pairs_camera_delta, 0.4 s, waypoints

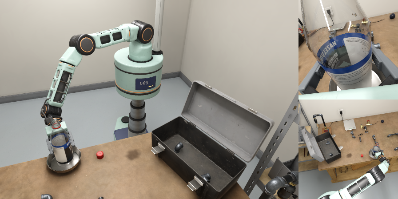R -377 213 915, 49 65 -58, -87 28 -41, 80. Camera 843, 5 -81 -58

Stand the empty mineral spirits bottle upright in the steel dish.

position x=-40 y=-59 z=+44 rotation rx=-0.1 ry=+0.0 rz=+0.0
